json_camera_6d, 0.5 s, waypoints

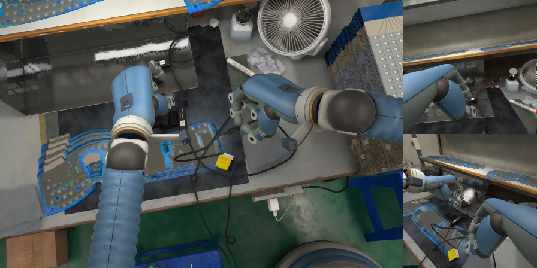R 102 -20 914, -30 48 83, -45 -83 32, 0, tips 27 62 177, 33 86 180, 11 72 100, -19 70 89. L -101 -129 974, 30 -16 94, 40 92 3, 15, tips 26 -45 198, 28 -104 200, 11 -70 120, -18 -65 107. Camera 1066, 0 -23 -97
{"right": {"position": [0.102, -0.020, 0.914], "rotation": [-0.842, 0.276, -0.463, -0.449, -0.835, 0.319], "gripper": 0.000, "thumb": [0.027, 0.062, 0.177], "index": [0.033, 0.086, 0.180], "middle": [0.011, 0.072, 0.100], "ring": [-0.019, 0.070, 0.089]}, "left": {"position": [-0.101, -0.129, 0.974], "rotation": [0.867, -0.363, -0.342, 0.397, 0.917, 0.032], "gripper": 0.015, "thumb": [0.026, -0.045, 0.198], "index": [0.028, -0.104, 0.200], "middle": [0.011, -0.070, 0.120], "ring": [-0.018, -0.065, 0.107]}}

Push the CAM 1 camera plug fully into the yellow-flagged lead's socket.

{"right": {"position": [0.076, -0.025, 0.904], "rotation": [-0.841, 0.274, -0.467, -0.444, -0.842, 0.307], "gripper": 0.000, "thumb": [0.033, 0.084, 0.166], "index": [0.038, 0.065, 0.167], "middle": [0.011, 0.072, 0.101], "ring": [-0.019, 0.069, 0.090]}, "left": {"position": [-0.034, -0.061, 0.874], "rotation": [0.887, -0.262, -0.380, 0.353, 0.915, 0.193], "gripper": 0.013, "thumb": [0.026, -0.047, 0.198], "index": [0.028, -0.104, 0.200], "middle": [0.011, -0.070, 0.120], "ring": [-0.018, -0.065, 0.106]}}
